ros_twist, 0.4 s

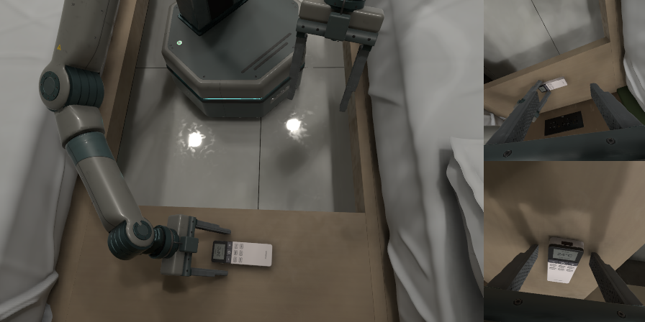R 626 -578 18, 44 42 -79, -70 72 0, 90. L 577 -244 312, 26 -45 -85, 86 50 0, 90. Camera 751 -549 849, -31 19 -93, 67 74 -7

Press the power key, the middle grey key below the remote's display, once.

right_twist: {linear: {x: -0.007, y: -0.005, z: 0.034}, angular: {x: 0.00, y: 0.00, z: 0.00}}
right_gripper: {position: 0.090}
left_twist: {linear: {x: 0.000, y: 0.000, z: 0.000}, angular: {x: 0.00, y: 0.00, z: 0.00}}
left_gripper: {position: 0.090}
